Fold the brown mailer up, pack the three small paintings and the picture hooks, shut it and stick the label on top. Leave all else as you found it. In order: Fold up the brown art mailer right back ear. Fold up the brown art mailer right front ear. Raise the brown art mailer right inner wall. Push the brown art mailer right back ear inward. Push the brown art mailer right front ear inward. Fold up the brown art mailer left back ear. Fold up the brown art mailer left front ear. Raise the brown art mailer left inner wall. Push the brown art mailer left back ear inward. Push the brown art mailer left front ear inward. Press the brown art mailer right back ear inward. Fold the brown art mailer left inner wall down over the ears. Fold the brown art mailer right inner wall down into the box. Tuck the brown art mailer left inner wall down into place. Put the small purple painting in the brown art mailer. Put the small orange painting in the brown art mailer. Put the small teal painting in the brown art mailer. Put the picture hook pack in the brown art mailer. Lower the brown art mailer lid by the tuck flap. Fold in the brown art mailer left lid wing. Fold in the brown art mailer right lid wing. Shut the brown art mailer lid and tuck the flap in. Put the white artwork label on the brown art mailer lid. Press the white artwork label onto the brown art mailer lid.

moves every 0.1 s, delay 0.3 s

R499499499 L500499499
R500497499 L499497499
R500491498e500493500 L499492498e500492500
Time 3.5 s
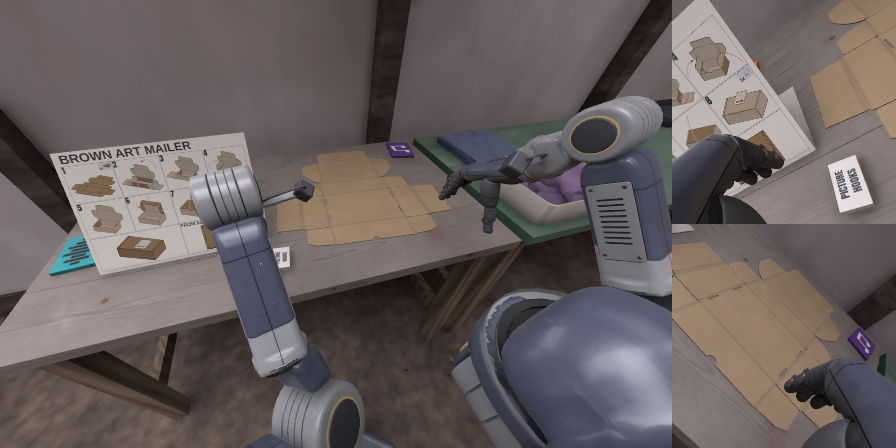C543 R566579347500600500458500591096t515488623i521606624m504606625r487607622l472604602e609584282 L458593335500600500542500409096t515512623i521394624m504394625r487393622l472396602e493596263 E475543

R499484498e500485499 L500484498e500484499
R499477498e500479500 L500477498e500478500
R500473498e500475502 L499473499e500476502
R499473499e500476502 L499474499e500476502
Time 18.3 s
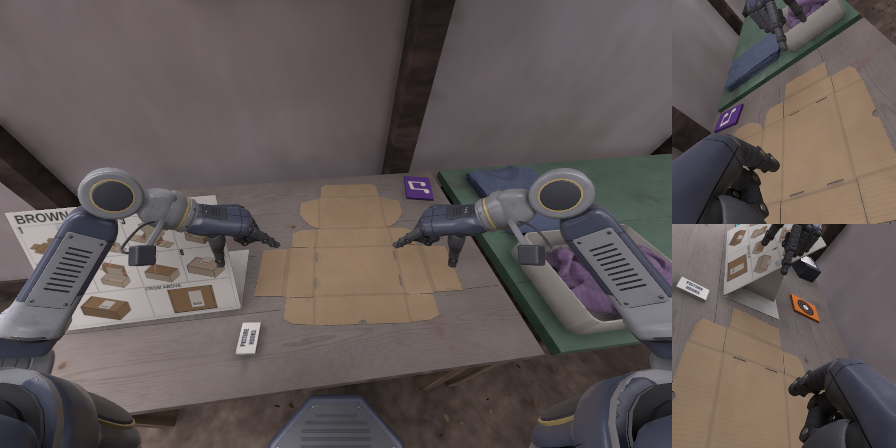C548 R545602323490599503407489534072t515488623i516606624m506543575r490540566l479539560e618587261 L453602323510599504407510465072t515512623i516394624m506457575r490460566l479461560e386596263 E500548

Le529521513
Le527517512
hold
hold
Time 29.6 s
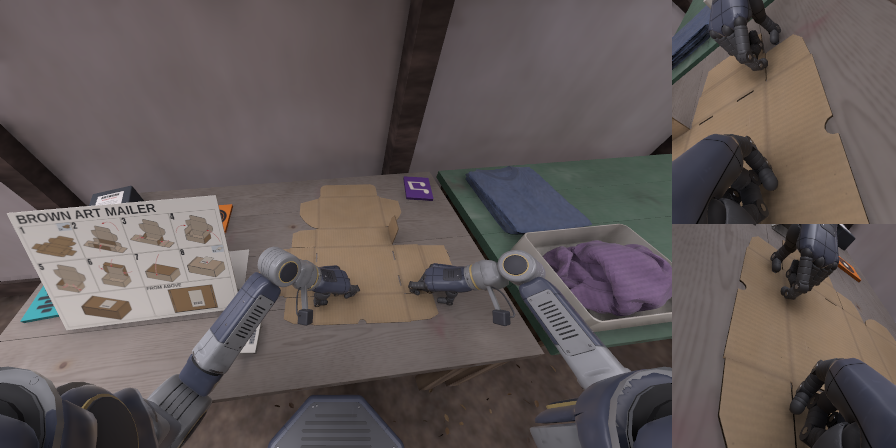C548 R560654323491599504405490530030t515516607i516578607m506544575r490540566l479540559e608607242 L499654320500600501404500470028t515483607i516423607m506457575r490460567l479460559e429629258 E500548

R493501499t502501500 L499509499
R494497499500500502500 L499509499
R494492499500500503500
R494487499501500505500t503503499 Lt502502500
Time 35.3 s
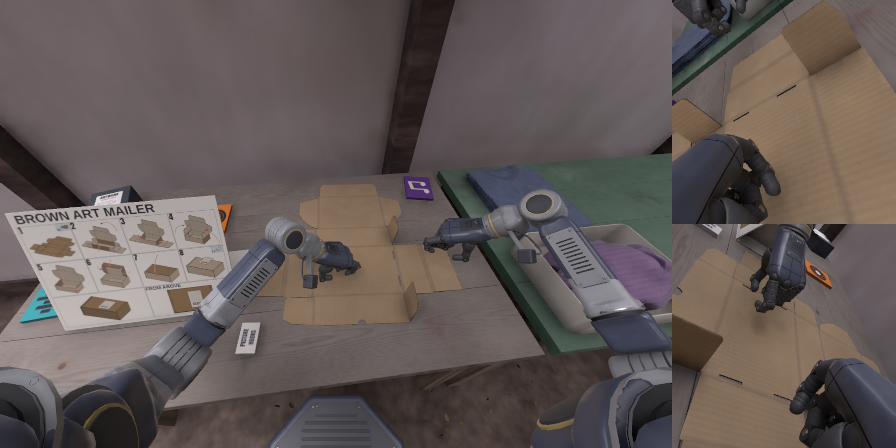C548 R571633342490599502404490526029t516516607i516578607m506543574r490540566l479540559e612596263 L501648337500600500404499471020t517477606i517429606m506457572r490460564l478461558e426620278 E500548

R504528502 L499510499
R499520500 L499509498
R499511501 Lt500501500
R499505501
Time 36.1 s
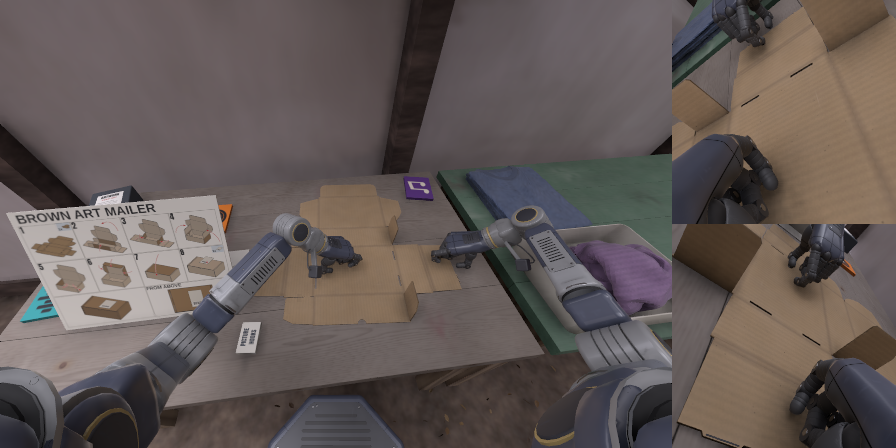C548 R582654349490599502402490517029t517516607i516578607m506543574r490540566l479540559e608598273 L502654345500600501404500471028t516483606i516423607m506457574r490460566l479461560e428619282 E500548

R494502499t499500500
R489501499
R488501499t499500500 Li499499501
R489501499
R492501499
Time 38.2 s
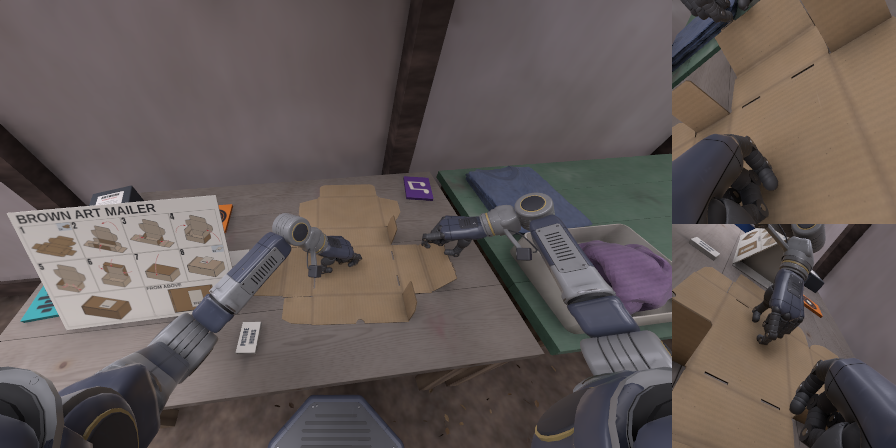C548 R568635348473596505405473517025t517521605i516578607m506543574r490540566l479540559e608599270 L502654345500600501404500471029t516484607i516422607m506457574r490460566l479461560e428619282 E500548

R510538500499500496500t499498501e495504504
R495524499500500497500
R487510500500500499500
R483501499500500501500
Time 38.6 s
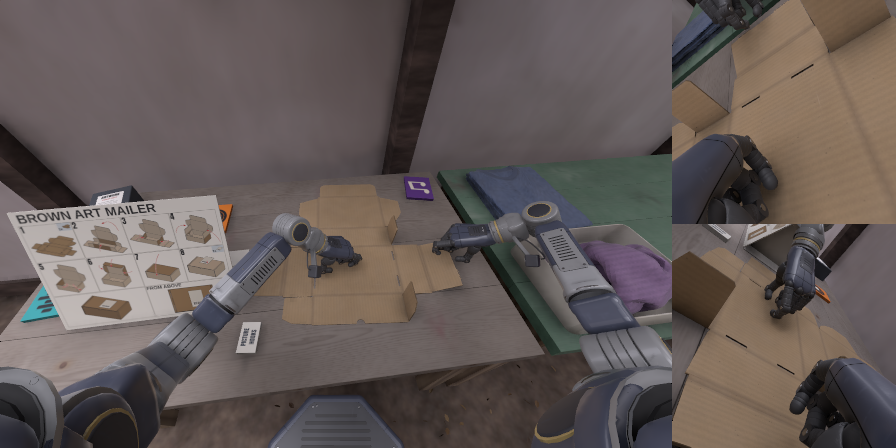C548 R579646349477597504404477517028t516517607i516578607m506543574r490540566l479540559e608598271 L502654345500600501404500471029t516484607i516422607m506457574r490460566l479461560e428619282 E500548

R482496499501500503500
R487490499501500504500
R493482500501500503500
R493474500501500503500
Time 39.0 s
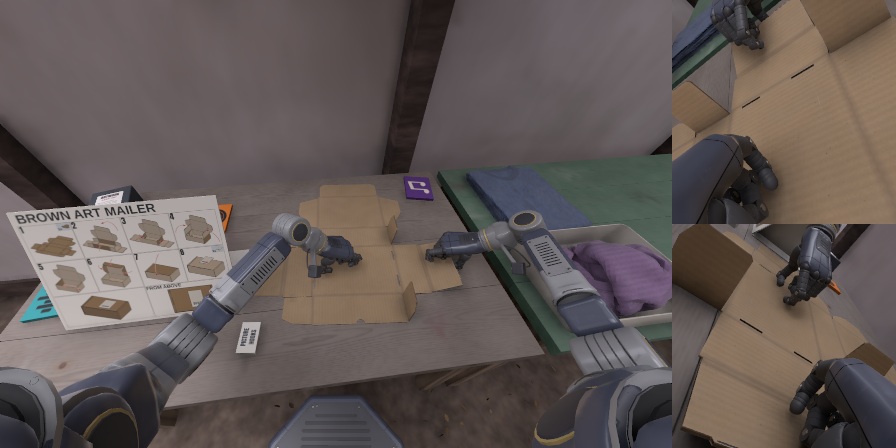C548 R575652348479598503404478517029t516517607i516578607m506543574r490540566l479540559e606601271 L502653345500600501404501471029t516484607i516422608m506457574r490460566l479461560e428619282 E500548

R490468500500500504500e505494499
R484462499500500505500e506493499
R477459499501500505500e504494500
R470461499501500505500t499500499e501497501 Li499498502
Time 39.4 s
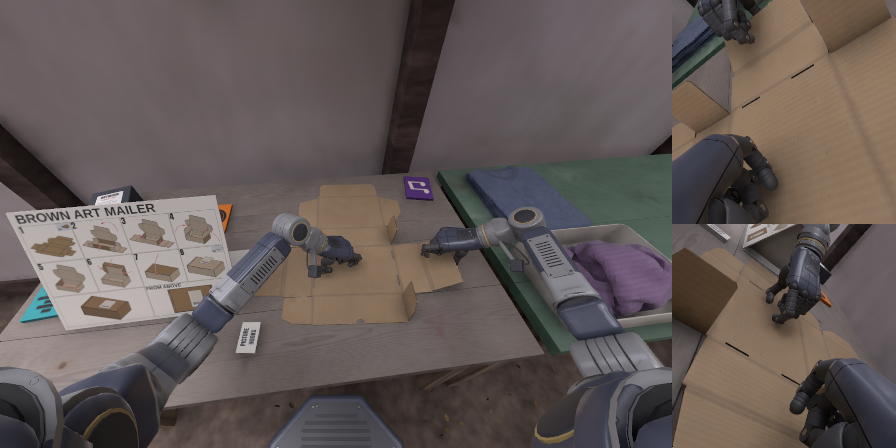C548 R571645348474596505405473517029t516516607i516578607m506543574r490540566l479540559e606602270 L502653345500600501404501471029t516484607i516422608m506457574r490460566l479461560e428619282 E500548

R464466499501500504500e499499504
R459473498500500504500t500500499e497501506
R456479498500500503500e495502508
R455487498500500503500e492504508
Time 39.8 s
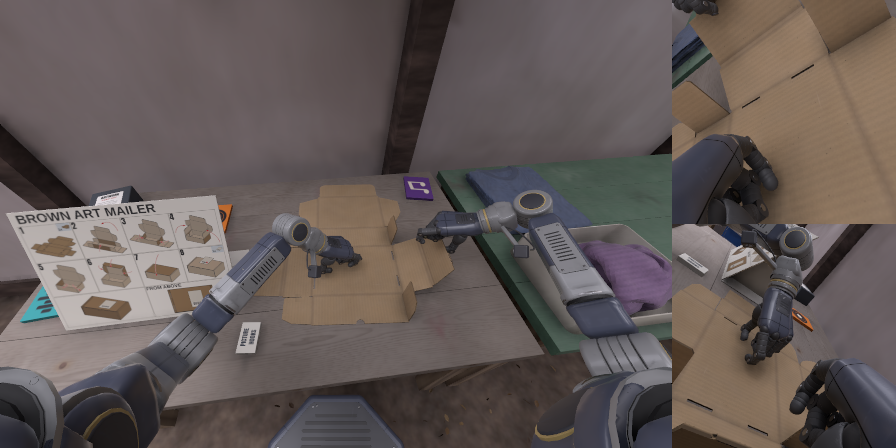C548 R561628348467594506407467516029t516516607i516578607m506543574r490540566l479540559e608599270 L502654345500600501404501471029t516484607i516423608m506457574r490460566l479461560e428619282 E500548

R457493499501500503500e491506508
R465498499501500503500e491507506
R474499499e493505505 Li499498501
R482490499500500499500e498496508
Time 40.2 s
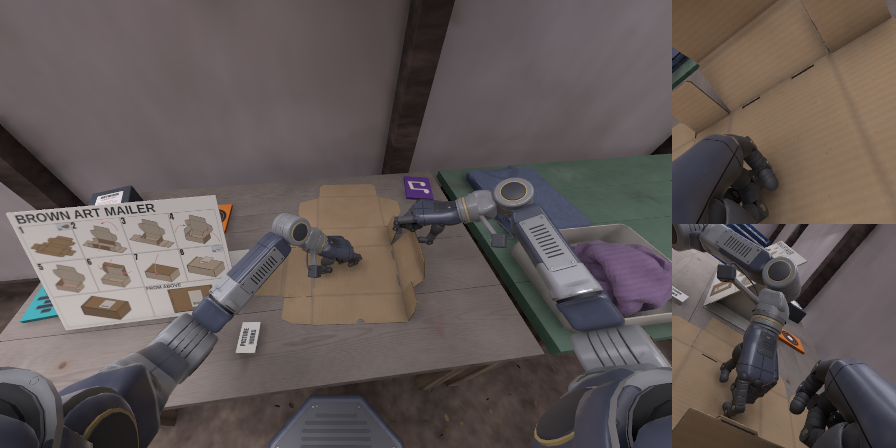C548 R542619347463593506409462516029t516516607i516578607m506543574r490540566l479540559e606600272 L502654345500600501404501471029t516484607i516423608m506457574r490460566l479461560e428619282 E500548

R491479499499500497500e504486511
R505473500499500493500e509477513 Lt502500500
R514474501499500491500e511473512
R511483501499500494500
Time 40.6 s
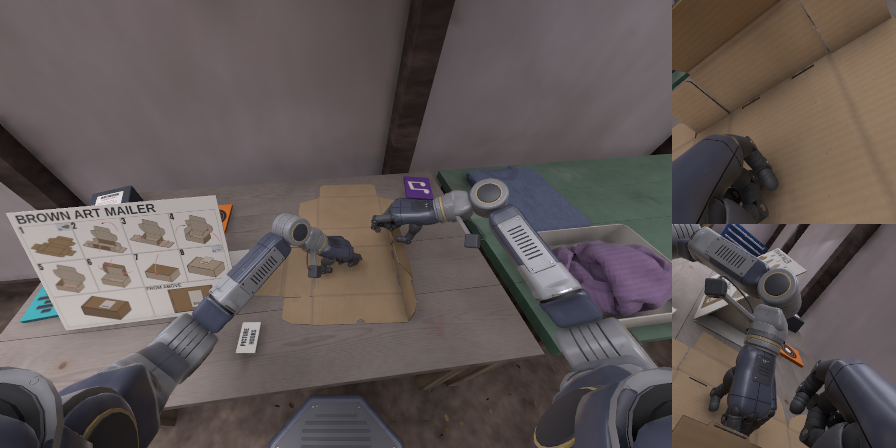C548 R530616347461592507409461516029t516517607i516578607m506543574r490540566l479540559e604601276 L502654345500600501404501471029t516484607i516423608m506457574r490460566l479461560e428619282 E500548

R505494500 Lt502500501
R501500500
hold
hold
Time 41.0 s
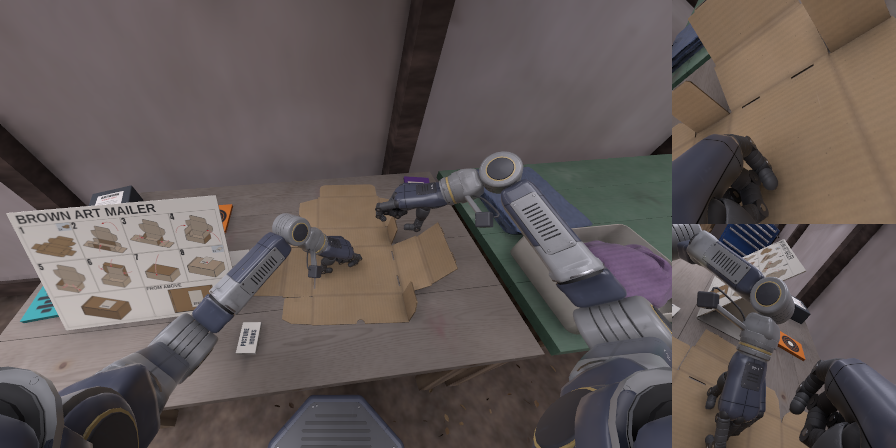C548 R533607347471595506406470516029t516517607i516578607m506543574r490540566l479540559e608591280 L502654345500600501404501471029t516484607i516422607m506457574r490460566l479461560e428619282 E500548

Rt501498504i500503506m500500504
Rt504491512i501512514m499502520
Rt500482517i505523516m499523542
Rt498477513i507524510m500555545
Rt497481505i506514503m501554530
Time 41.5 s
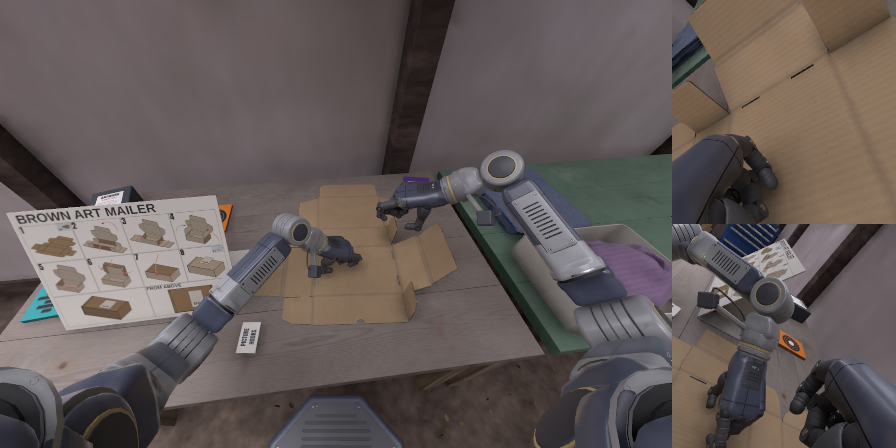C548 R534606347471596505406471516030t516516607i516578609m506543575r490540566l479540559e608591280 L502654345500600501404500471029t516483607i516422607m506457574r490460566l479461560e428619282 E500548

Ri504504500m501541509 Li500499501
Rt499495499i502501500m501519500
hold
Lt501500500
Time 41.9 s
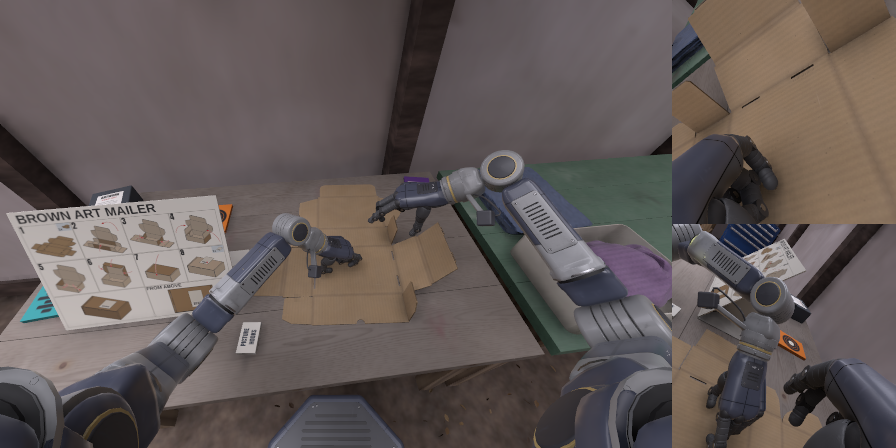C548 R534607347471596505406471516089t516493624i522605624m505588625r490540566l479540559e608591280 L502654345500600501404500471029t516483607i516422607m506457574r490460566l479461560e428619282 E500548

Rt500499500
R500500501500500499500t500508501i500496501m500496500 L500508498i499500501
R502502507501499497500t500516501i500488501m500488500 L500503498
R505505514502498495500t500514501i500487501m500488500 L500497497
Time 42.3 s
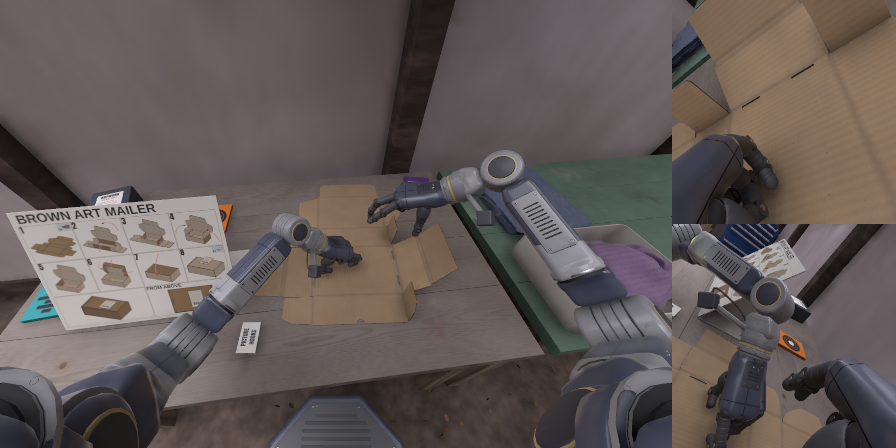C548 R534607347471596505406471516096t515488623i524606624m506606625r490540566l479540559e607591280 L502654345500600501404500471029t516483607i516422607m506457574r490460566l479461560e428619282 E500548

R507507522504496493500t501510501i500488500m500488500 L500486498
R508508528505494491500t501506500i500488500m500488500 L499476499t499500500e495492509
R509509530505494490500t500507499i500488500m500488500 L495472501i500501499
R509510530505494489500t500500498i500488500m500488500 L490472505500499499500
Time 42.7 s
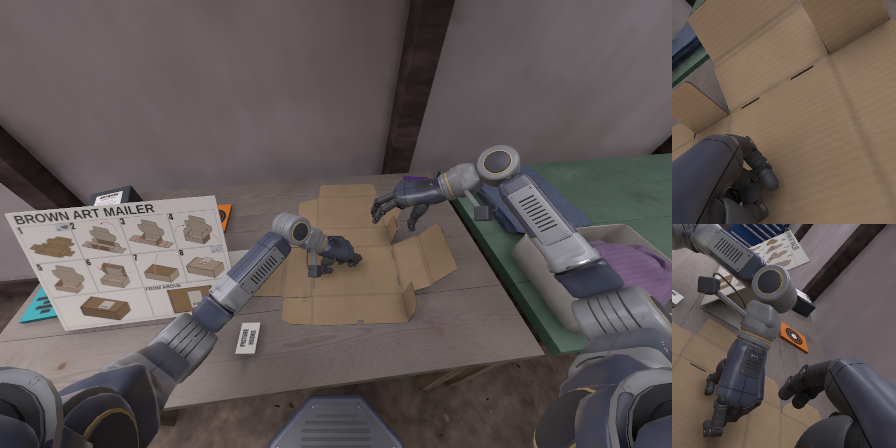C548 R536608351476597506404475514079t515501624i524594625m506595625r490540566l479540559e606589282 L502652343500600500404500471029t517483607i516422608m506457574r490460566l479461560e428619281 E500548

R509511531506494489500t500507499i500488500m500488500e486481523 L484473510501499497500
R509511530506495490500t500510500i500488500m500488500 L480474514501499497500
R507511523504496492500i500495500m500495500 L477474516501498497500
R504512516503497494500t500511500i500496500m500495500 L477474516501498497500
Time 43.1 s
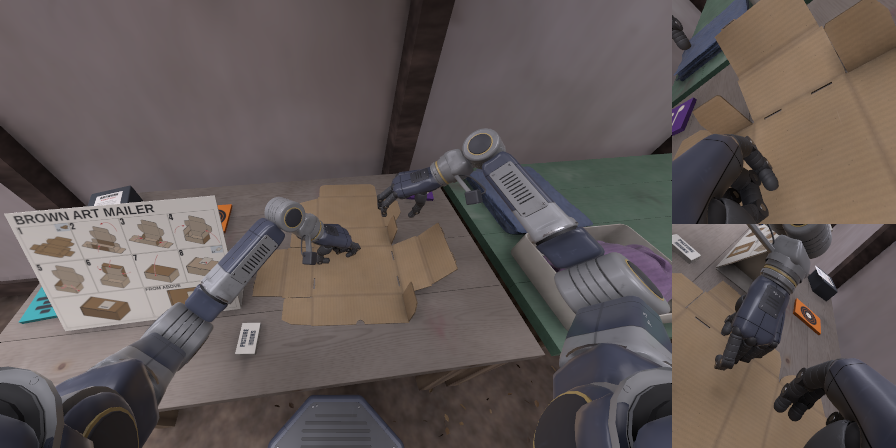C548 R540613365490599512401489503058t515507625i524579625m506581625r490540566l479540559e601583292 L499641345501600500405501470029t516483607i516423608m506457574r490460566l479461560e426615285 E500548

R502513509t500501500i500497500 L476474516501498496500
R500514504t501510498i499492499m500492498r500501498l500500499 L477474516501499496500
R500514502t500504500i500499500m500499500r500501500l500499501 L482479512501499498500
R500514502t500511498i499496499m500496499r500500499l500500499 L487485508501499499500
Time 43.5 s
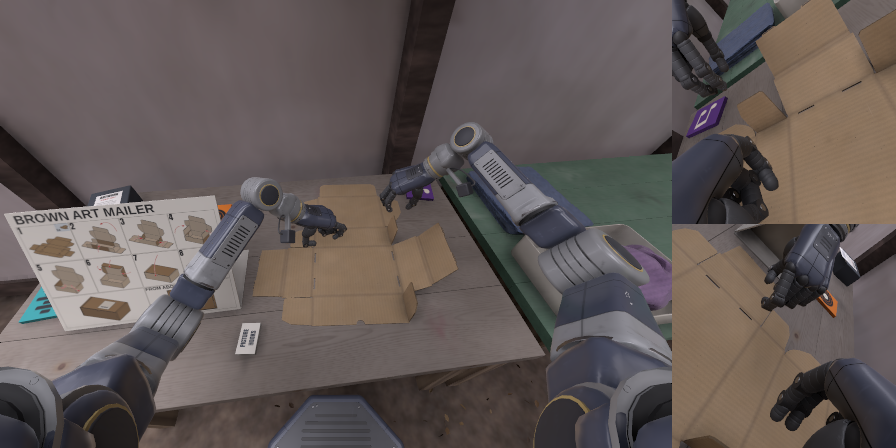C548 R543618375499599517400500497037t515519625i524571626m506572625r490540566l479540559e596578299 L490629353506600502406507468029t516483607i516423608m506457574r490460566l479461560e422612287 E500548

R499515502t499500501i500503501m500502501r500500501l500500501 L493493504
R499516501i500503500 L498498501500500499500
R500517500
R500518499t500499500e497505500
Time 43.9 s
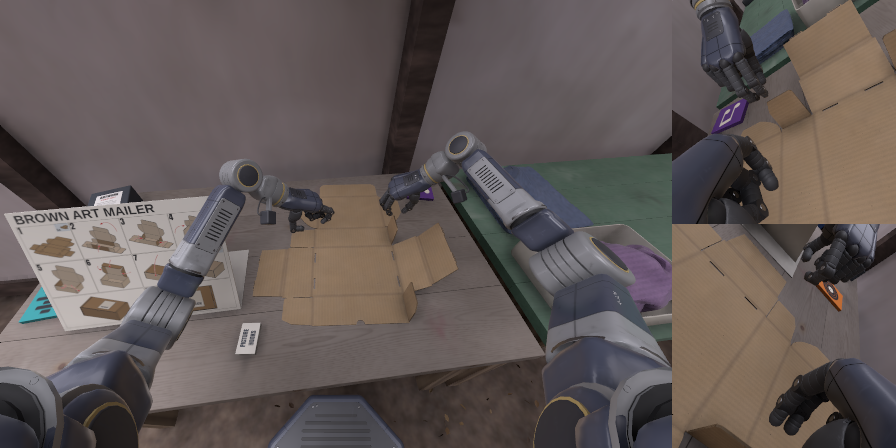C548 R544624376500599517400500497025t515527624i523566625m506567625r490540566l478539559e594580300 L483621358509599504406510466029t516483607i516423608m506457574r490460566l479461560e419608290 E500548

R500519498m500501500
R500517498
R499514499
R499510499
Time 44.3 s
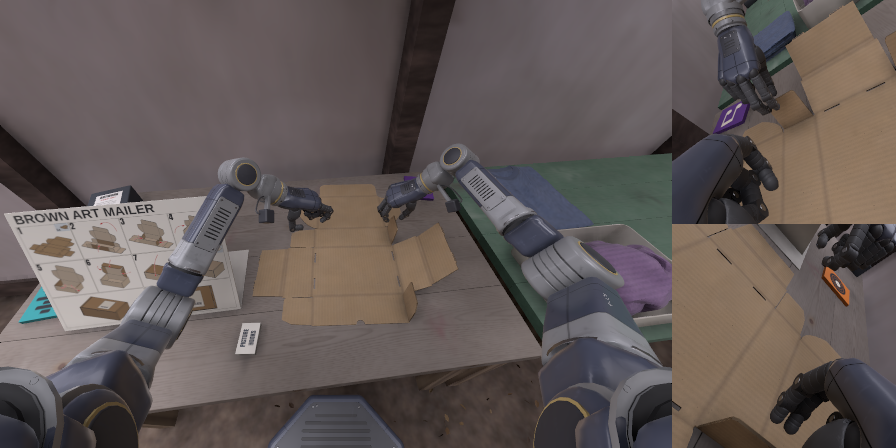C548 R543632377500599517400500497030t515524625i523570625m506569625r490540566l478539560e592583300 L483621358510599504406511466029t516483607i516423608m506457574r490460566l479461560e419607290 E500548

R500505499
hold
hold
hold
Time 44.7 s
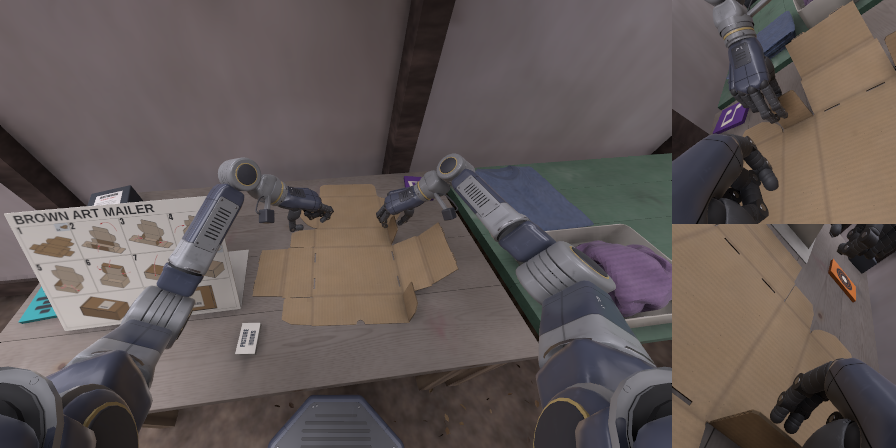C548 R543638377500599517400500497030t515525624i523570625m506569625r490540566l478539560e591586299 L483621358510599504406511466029t516483607i516423608m506457574r490460566l479461560e419607290 E500548

hold
hold
R499498498
hold
R500499498
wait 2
Rt500504500i500497500m500496500
Rt500505500i500496500m500495500
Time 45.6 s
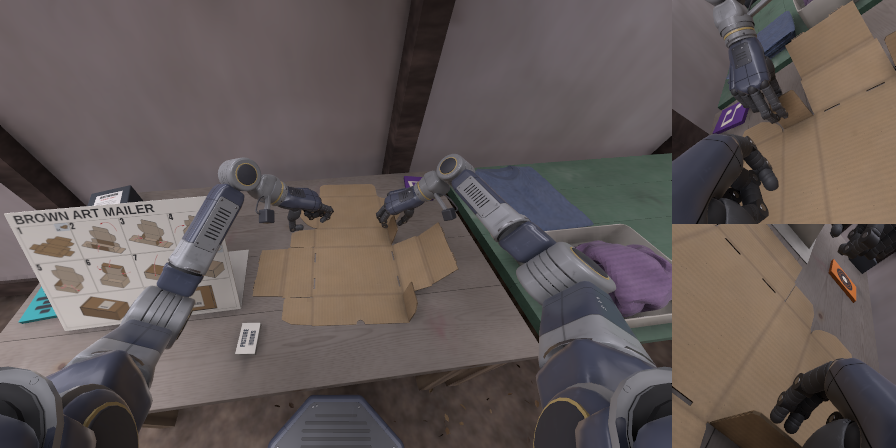C548 R543638377500599517400500497030t515525624i523570625m506569625r490540566l478539560e591586299 L483621358510599504406511466029t516483607i516423608m506457574r490460566l479461560e419607290 E500548

Rt500505500i500496500m500495500
Rt500504500i500496500m500495500
Rt500504500i500496500m500495500
Rt500504500i500496500m500495500
Rt500504500i500495500m500495500
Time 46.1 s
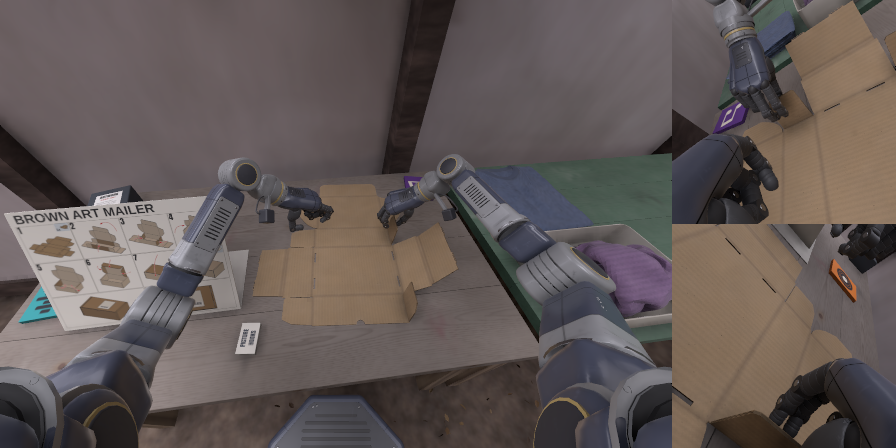C548 R543638377500599517400500497021t515529624i523566625m506565625r490540566l478539560e591586299 L483621358510599504406511466029t516483607i516423608m506457574r490460566l479461560e419607290 E500548

Rt500504500i500496500m500495500
Rt500504500i500495500m500495500
Rt500504500i500495500m500495500
Rt500505500i500495500m500495500
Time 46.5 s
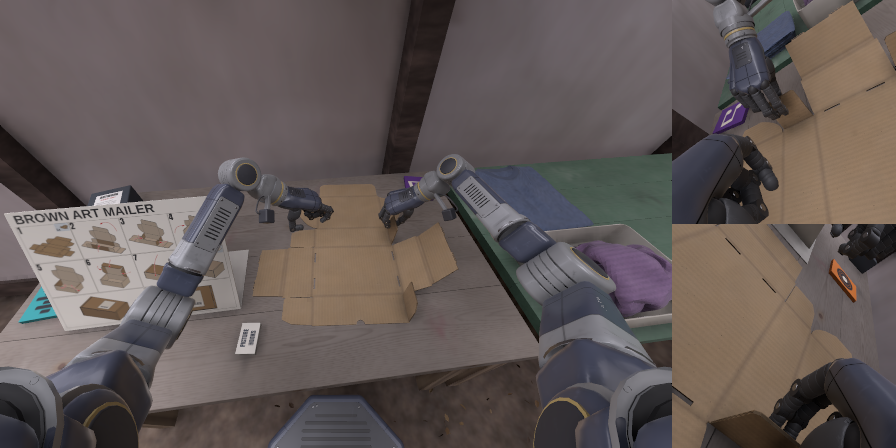C548 R543638377500599517400500497011t515534624i523560625m506558625r490540566l478539560e591586299 L483621358510599504406511466029t516483607i516423608m506457574r490460566l479461560e419607290 E500548

Rt500505500i500495500m500496500
Rt500500499i500495500m500499500
Rt501511496i499496498m499494497r500500499l501500499
Rt502523490i498491495m499489493r500500497l501500497
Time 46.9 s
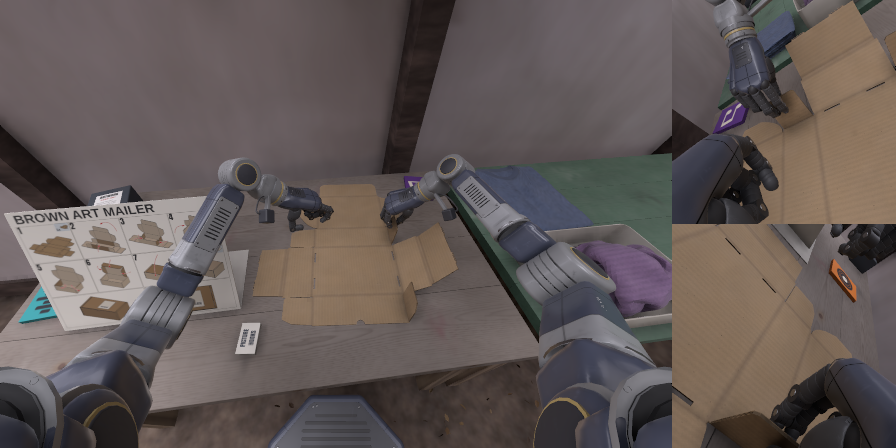C548 R543638377500599517400500497002t515538625i524555625m506553626r490540566l478539560e591586299 L483621358510599504406511466029t516483607i516423607m506457574r490460566l479461560e419607290 E500548

Rt504532485i497488493m499485491
Rt504530485r500500497
Rt504529486r500500497l501500498
Rl501500498
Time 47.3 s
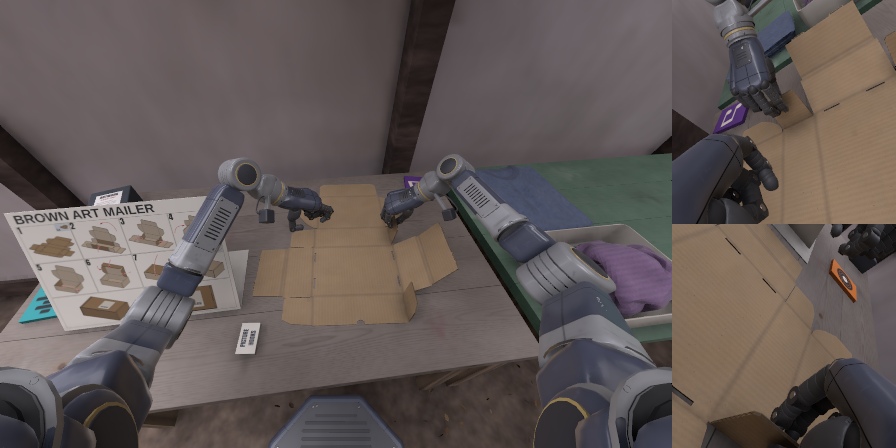C548 R543638377500599517400500497000t515539624i524552625m506552625r490540564l479539558e591586299 L483621358510599504406511466029t516483607i516423608m506457574r490460566l479461560e419607290 E500548

Rr500500497l500500498
Rr500500497l500500498
hold
R502499497500499500500t504529486r500501497l500501498
R505499495
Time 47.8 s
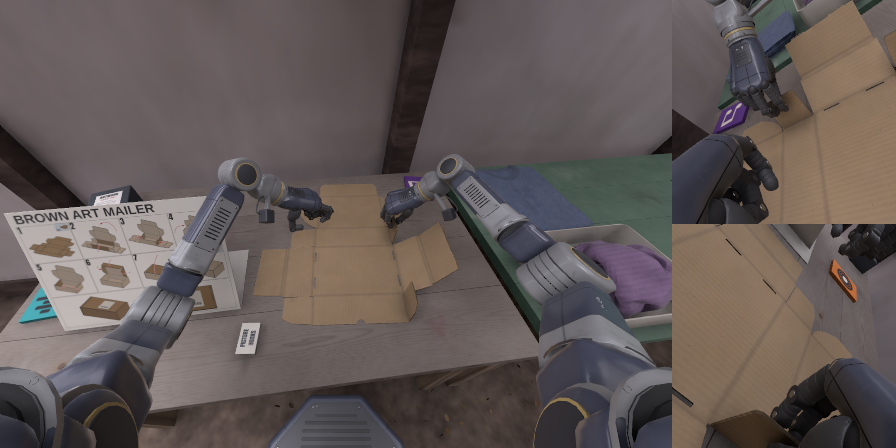C548 R543638377500599517400500497000t515540624i524552624m504552625r490540560l479540555e591586299 L483621358510599504406511466029t516483607i516423608m506457574r490460566l479461560e419607290 E500548

R509499493500498500500
R513499491500496500500i496487494m501485491r499501499l500501498
R517499488500495500500
R519499486500495500500
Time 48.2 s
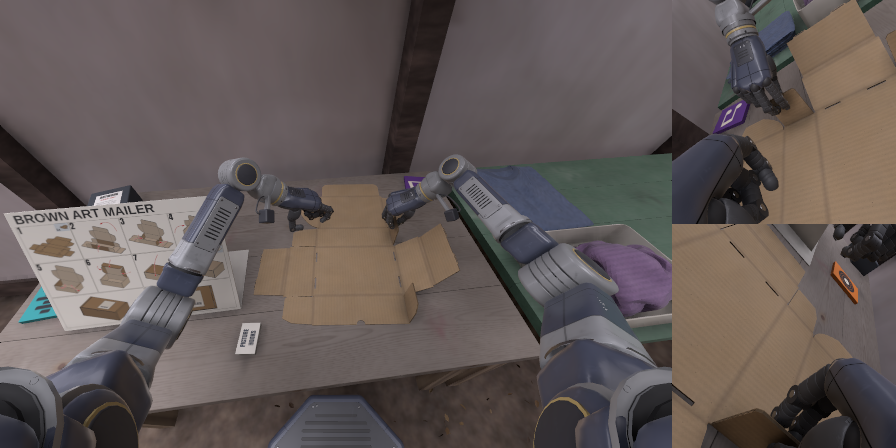C548 R545638375499599517400500496000t515540624i524553624m504552625r490541557l479540553e592586298 L483621358510599504406511466029t516483607i516423608m506457574r490460566l479461560e419607290 E500548

R520499486500495500500t503528486m499486492r500501499
R520499487500495500500e509497493
R520499487500494500500
R519499487500494500500
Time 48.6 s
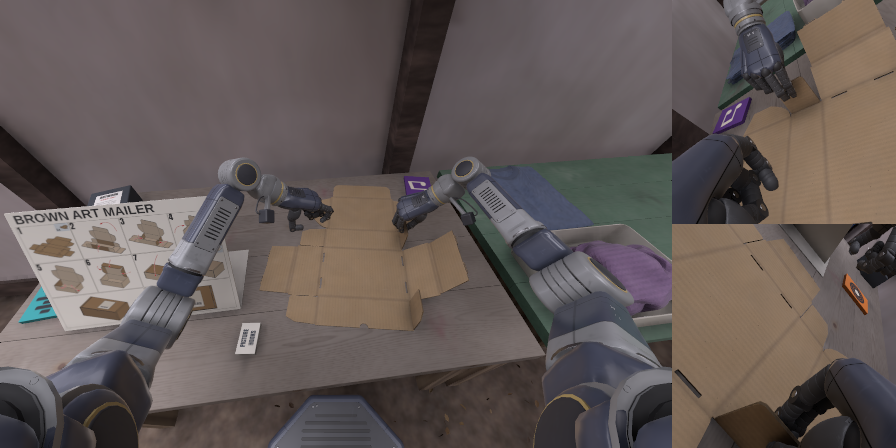C548 R552638371498599517401500489000t516540624i522554625m507551625r490542557l478541551e596587295 L483621358510599504406511466029t516483607i516423608m506457574r490460566l479461560e419607290 E500548

R517499488500495500500
R514499489500496500500t502527487i498483493r500501500
R510499492500497500500
R506499495500498499500
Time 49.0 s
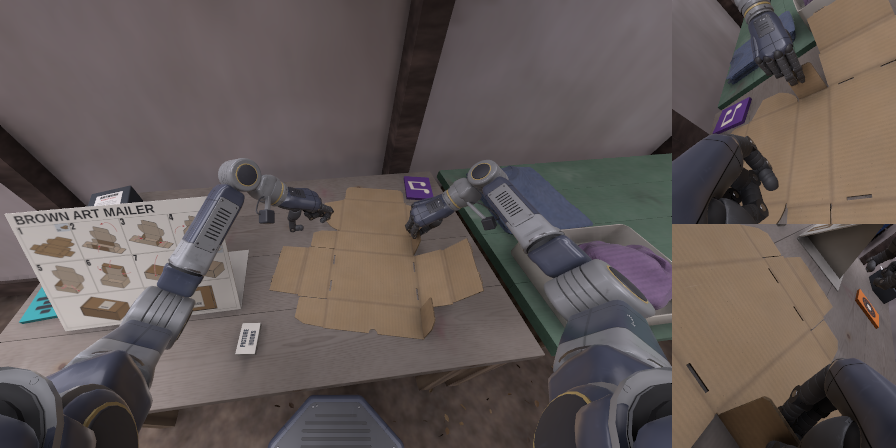C548 R561638366496599517402500480000t516541624i522555625m504550625r490542556l478541551e600587291 L483622358510599504406511466029t516483607i516423608m506457574r490460566l479461560e419607290 E500548

R503499497
Rt501527487i501483492m501488493
hold
hold
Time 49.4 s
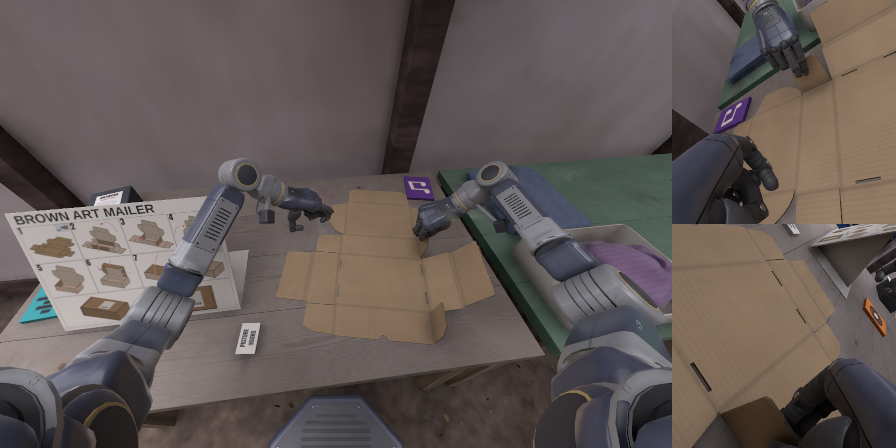C548 R565638363496599517403500477000t515541624i519555625m504550625r490543556l478541551e602587289 L483622358510599504406511466029t516483607i516423608m506457574r490460566l479461560e419608290 E500548

hold
Rt498528486
hold
Rt498515494i497492497m503493496
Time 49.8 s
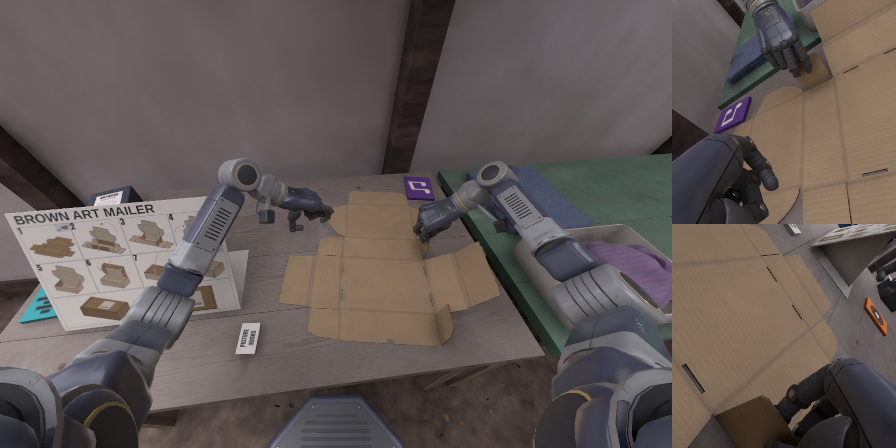C548 R565638363496599517403500477000t517540624i526554625m502549624r490543556l478541551e602587289 L483622358510599504406511466029t516483607i516423607m506457574r490460566l479461560e419607290 E500548

Rt501500500i500501500m500499500
Rt500499500i500502500m499501500
Rt500498500i501503500m498502500
Rt500497500i500504500m499504500
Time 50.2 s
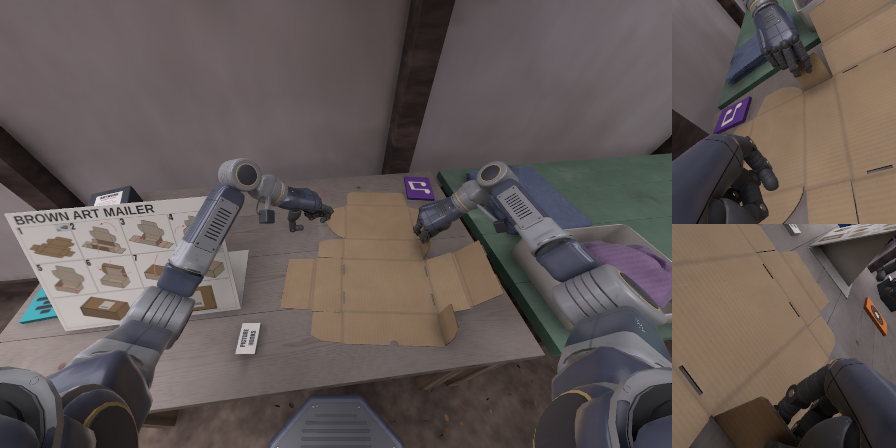C548 R565638363496599517403500477000t517539624i525554625m503549624r490543556l478541551e602587289 L483621358510599504406511466029t516483607i516423608m506457574r490460566l479461560e419607290 E500548

Rt499493500i501508500m499510500r500499502l500499501
Rt498484500i500515500m500518501r500500504l500498505
Rt498481500i499516500m502521501r500498506
Ri498513500m502517501r500499503
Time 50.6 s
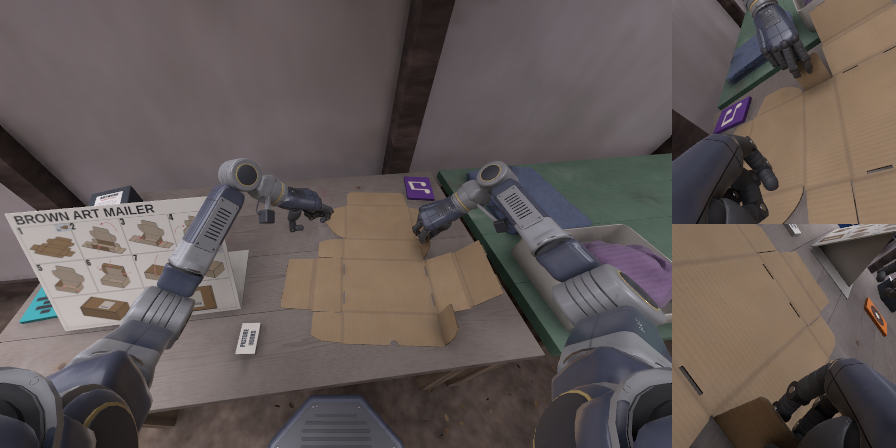C548 R565638363496599517403500477004t518536624i526558625m501552624r490543556l478541551e602587289 L483622358510599504406511466029t516483607i516423608m506457574r490460566l479461560e419607290 E500548

Ri498507500m504510500r500497504
Rr500498503l501500502
Rm503502500r500499503
Rr500500502
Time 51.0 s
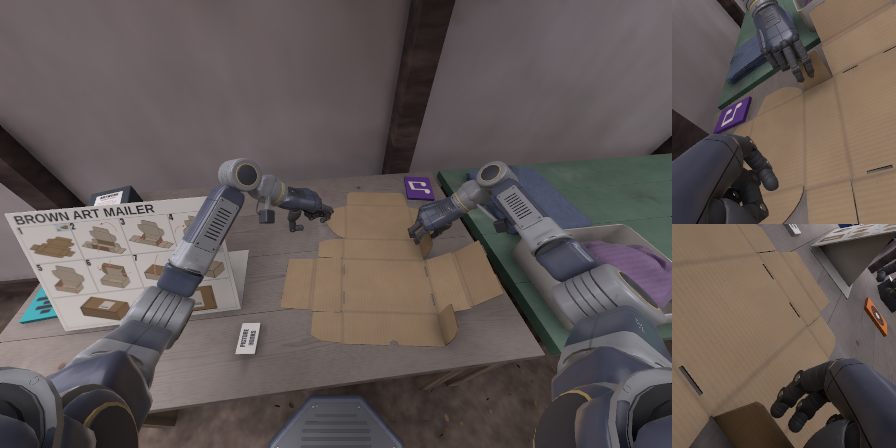C548 R565638363496599516403500477043t515518624i525575625m503574626r490541561l478539556e602587289 L483622358510599504406511466029t516483607i516423607m506457574r490460566l479461560e419607290 E500548

Rl500500502
Rr500501501
Rl500500502
R500498499
R500497499
R499491499
R499482498
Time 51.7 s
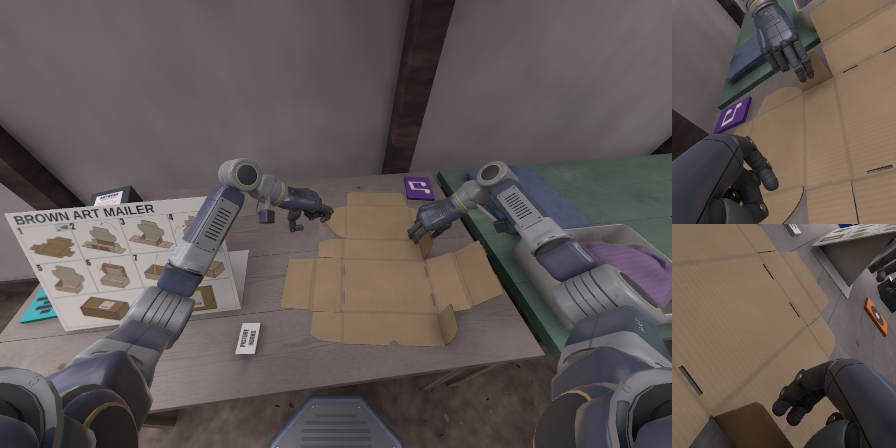C548 R565638363496599517403500477047t515516624i524577625m506577625r490540566l479539559e602587289 L483622358510599504406511466029t516483607i516423607m506457574r490460566l479461560e419607290 E500548

R500473498e505487502
R500467499e505484504
R499461499e504482505
R499454499e503479506
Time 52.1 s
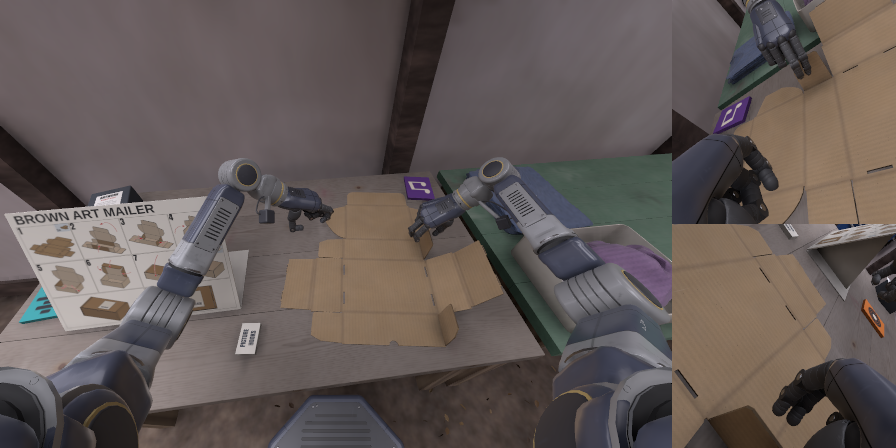C548 R565634363496599517403500477047t515516624i524577625m506577625r490541566l479539560e603586289 L483622358510599504406511466029t516483607i516423607m506457574r490460566l479461560e419607290 E500548

R500454499e502479506
R500463499e500483506
R499477499e499488505
R499490499
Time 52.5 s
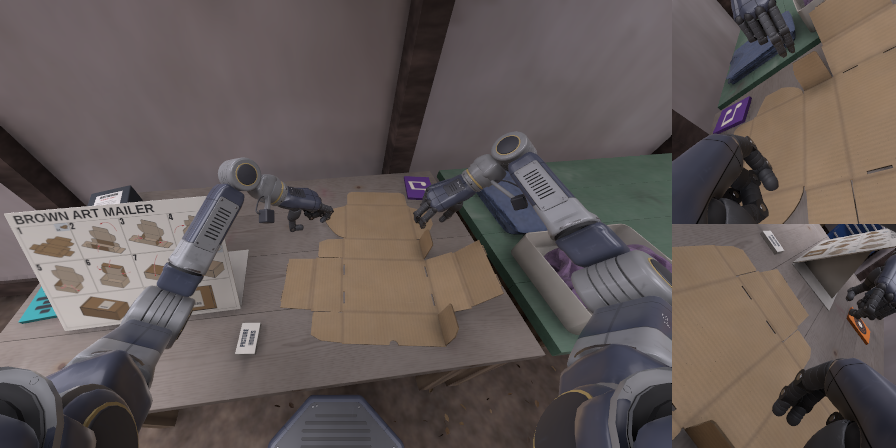C548 R565617363496599517403500477047t515516624i524577625m506577625r490541566l479539560e605578290 L483621358510599504406511466029t516483607i516423608m506457574r490460566l479461560e419607290 E500548

hold
hold
hold
B498496496
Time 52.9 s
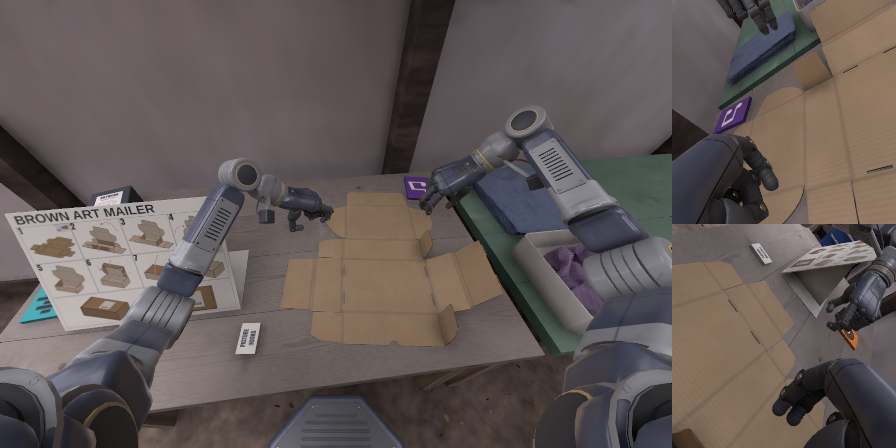C548 R565607363496599517403500477047t515516624i524577625m506577625r490541566l479539560e606573292 L483622358510599504406511466029t516483607i516423608m506457574r490460566l479461560e419608290 E500548

B491486486
B482474474
R506499496501500501500 B478468468
R507499495 B480470470
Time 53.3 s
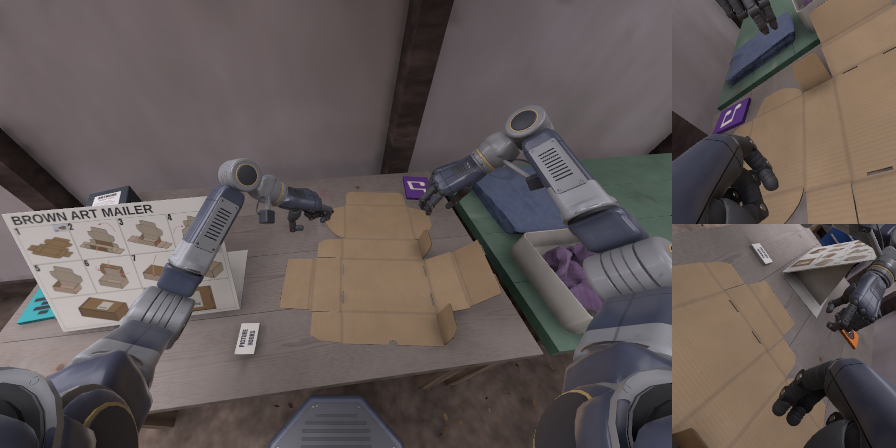C548 R566607363497599516403501477047t515516624i524577625m506577625r490541566l479539560e606573292 L483622358510599503406511466029t516483607i516423608m506457574r490460566l479461560e419607290 E500548

B488481481
hold
hold
hold
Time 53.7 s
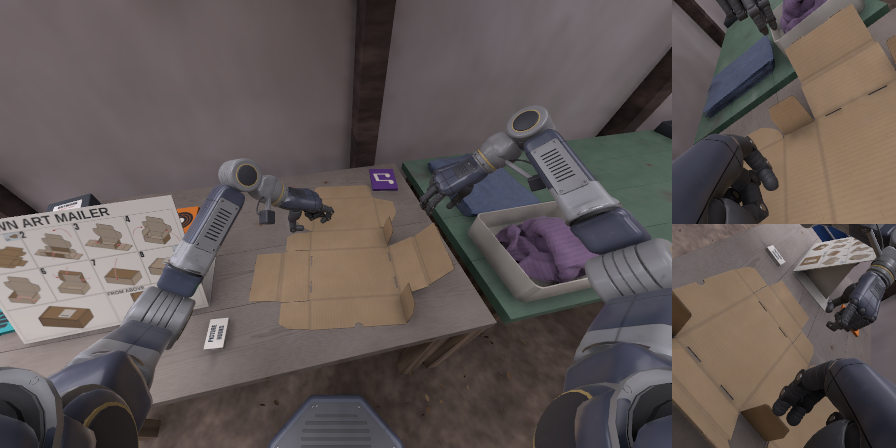C548 R565607363495598517403499477047t515516624i524577625m506577625r490541566l479539560e602573294 L482621358509599504406510467029t516483607i516423607m506457574r490460566l479461560e414608291 E500548

hold
hold
hold
hold
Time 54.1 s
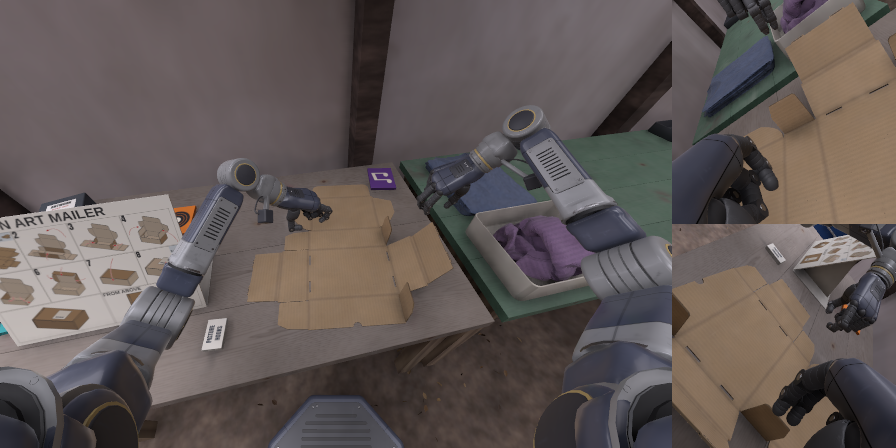C548 R565607363497599517403501476047t515516624i524577625m506577625r490541566l479539560e607573291 L483622358511599503407511466029t516483607i516423607m506457574r490460566l479461560e421607289 E500548

hold
hold
hold
R496500489502501500500t500505500i500495500m500495500
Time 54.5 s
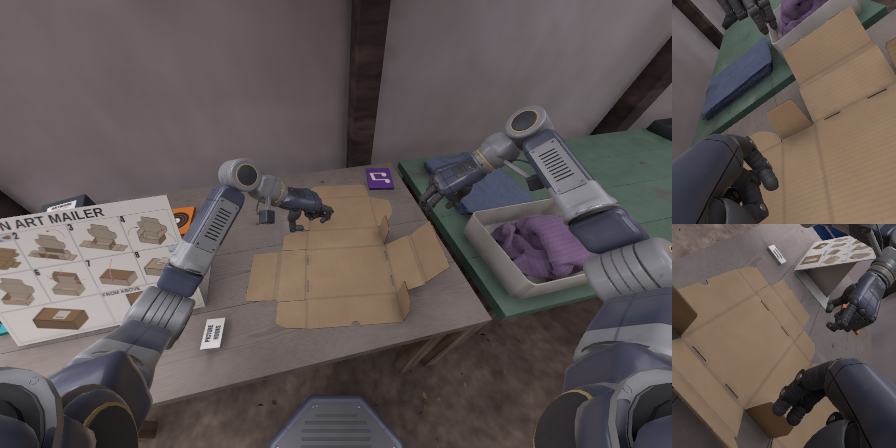C548 R565607363496598517403500477047t515516624i524577625m506577625r490541566l479539560e605573292 L482622358510599504406510466029t516483607i516423607m506457574r490460566l479461560e418608291 E500548

R492502479503502500500
R486504469505503501500t500505500i500495500m500495500
R481505461506504501500t500504500i500496500m500495500e516523465
R479506457506504501500t499500500i500499500m500499500e514523463
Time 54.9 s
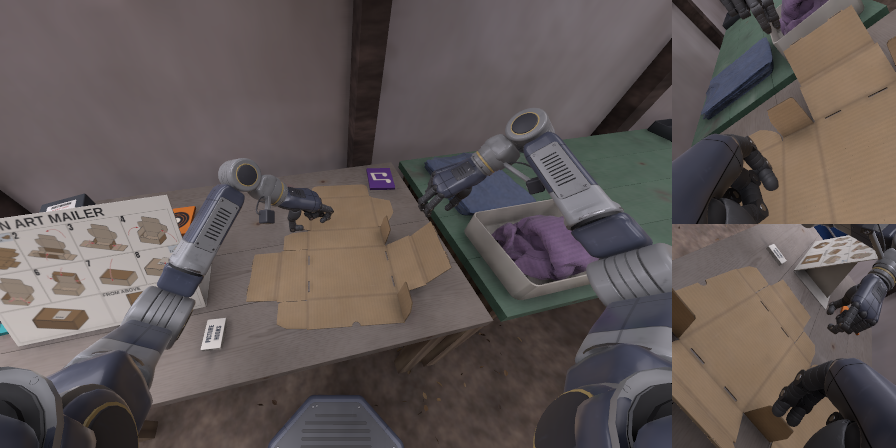C548 R564607360496598519403501477042t515518624i524575625m506575626r490541566l479539560e607574290 L483622358510599504406511466029t516483607i516423608m506457574r490460566l479461560e419607290 E500548

R479506456506504502500t500508499i499496500m500496499r500500499l500500499e510523463
R479506457506504502500t500503500i500499500m500499500r500499500l501500500e506523463
R479506457506503501500t500507499i500496499m500496499e503522464
R479506457506503501500t500499500i500501500m500501500r500500501l500500501e500522464
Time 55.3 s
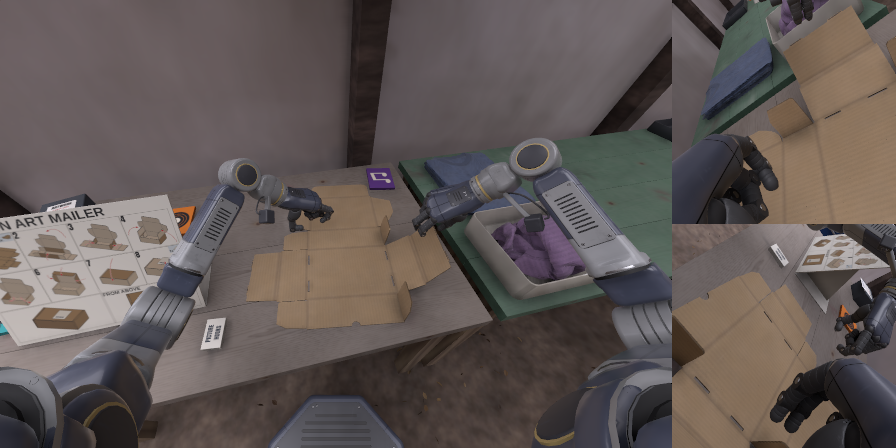C548 R556610344496596527401501483034t515522624i524570625m506571625r490541566l479539560e613583276 L483621358510599504406511466029t516483607i516423607m506457574r490460566l479461560e419607290 E500548

R480506458506504501500i500501500m500501500e497522464
R482507462506504501500e494520466
R485508468505503501500
R490511478
